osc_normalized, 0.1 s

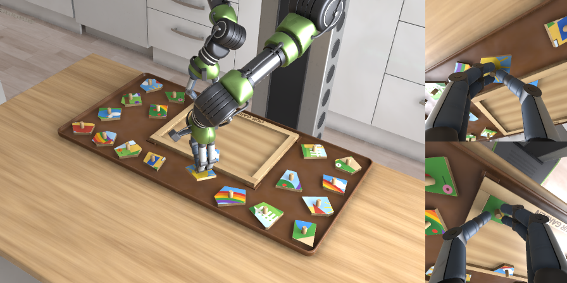R 233 -137 41, -3 4 -100, -55 84 5, 16, tips 0 -17 145, 12 16 146, -12 16 146. L 520 33 74, 1 0 -100, -54 -84 0, 1, tips 0 8 146, 12 -11 147, -12 -9 147. Base. Camera 1420 594 963, -68 -40 -61, -53 85 4

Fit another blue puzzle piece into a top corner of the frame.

[-0.006, -0.025, 0.046, 0.001, 0.014, -0.069, 0.69, 0.000, 0.000, 0.000, 0.000, 0.000, 0.000, 0.000, 0.000, 0.000, -0.044, 0.029, -0.006, -0.008, 0.000, -0.292, 1.00, 0.000, 0.000, 0.000, 0.000, 0.000, 0.000, 0.000, 0.000, 0.000, 0.000, 0.000, 0.000]
